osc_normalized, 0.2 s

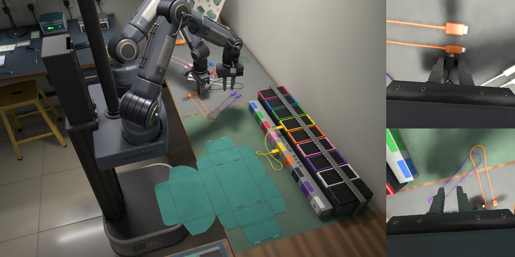R 483 6 142, 0 0 -100, -98 18 0, 23. L 405 177 13, 0 0 -100, -17 99 0, 27. Base. Camera 20 -1013 998, 19 68 -71, 96 -29 -2

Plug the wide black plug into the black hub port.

[0.000, 0.000, 0.000, 0.000, 0.000, 0.000, 0.59, 0.000, 0.000, 0.000, 0.000, 0.000, 0.000, 1.00, 0.000, 0.000, 0.000]
